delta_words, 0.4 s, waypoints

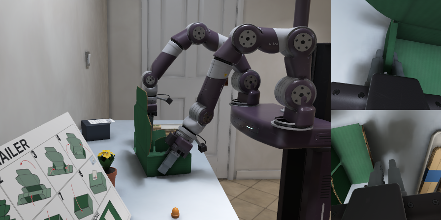R -67 346 1291, -1 100 2, -27 -2 96, 13. L -5 386 959, -57 81 -15, -25 1 97, 13. Base. Camera 413, 0 19 98, 100 -1 0

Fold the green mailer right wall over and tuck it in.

R right 12 up 24 near 52 tipnear 1 open 1 L left 1 down 4 away 1 tipleft 1 close 10 B500500500
